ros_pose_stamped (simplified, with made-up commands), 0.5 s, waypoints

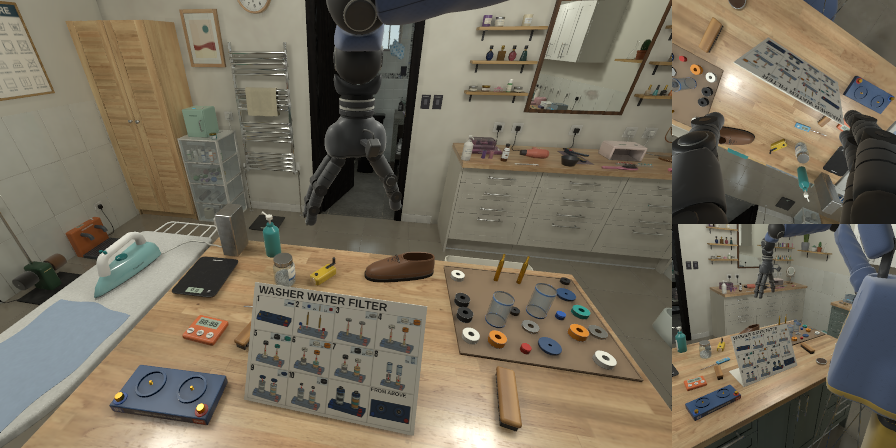R 661 -200 499, 0 0 -100, 0 100 0, 152, tips 0 -92 177, 15 90 178, -15 90 178. Base. Camera 142 -28 783, 83 -22 -51, -25 -97 0
pose: {position: {x: 0.6610, y: -0.2002, z: 0.4988}, orientation: {x: 0.000, y: 1.000, z: 0.000, w: 0.000}}
gripper: {position: 0.1523}
thumb: {thumb_x: 0.0000, thumb_y: -0.0918, thumb_z: 0.1767}
index: {index_x: 0.0152, index_y: 0.0902, index_z: 0.1782}
middle: {middle_x: -0.0152, middle_y: 0.0902, middle_z: 0.1782}
base: {forward: 0.0000, left: 0.0000, turn_left: 0.000}

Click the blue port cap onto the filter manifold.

pose: {position: {x: 0.6647, y: -0.2035, z: 0.4963}, orientation: {x: 0.000, y: 1.000, z: 0.001, w: -0.001}}
